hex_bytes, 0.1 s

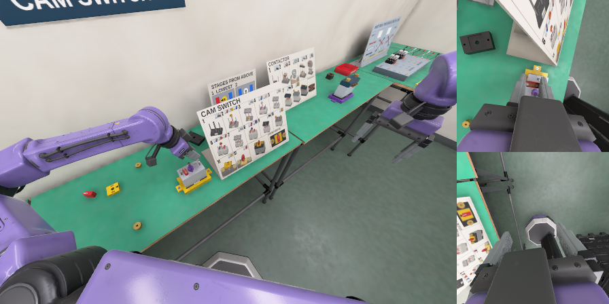R 425 330 289, 0 100 0, 65 0 -76, 94. L -131 444 359, 34 90 27, 61 1 -79, 29. Base. Camera 588, 0 77 64, 100 0 0

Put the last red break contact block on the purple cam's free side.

8008008008008008000007CE80E86F800800800FFB800800800
